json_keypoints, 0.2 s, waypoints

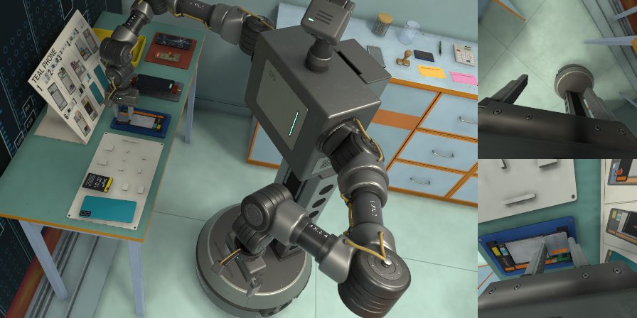R 456 -452 843, 0 0 -100, 83 -56 0, 42. L 407 334 1040, 0 0 -100, 0 -100 0, 110. Base. Camera 738 651 2011, -39 -50 -77, -88 46 15
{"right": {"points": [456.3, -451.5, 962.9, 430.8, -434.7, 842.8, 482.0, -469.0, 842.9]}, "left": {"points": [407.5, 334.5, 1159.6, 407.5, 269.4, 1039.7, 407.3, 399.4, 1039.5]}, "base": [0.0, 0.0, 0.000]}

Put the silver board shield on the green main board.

{"right": {"points": [437.4, -471.0, 956.9, 414.0, -455.2, 836.8, 460.7, -487.2, 836.9]}, "left": {"points": [408.1, 334.6, 1158.4, 408.1, 269.5, 1038.5, 407.9, 399.5, 1038.4]}, "base": [0.2, 0.0, 0.000]}
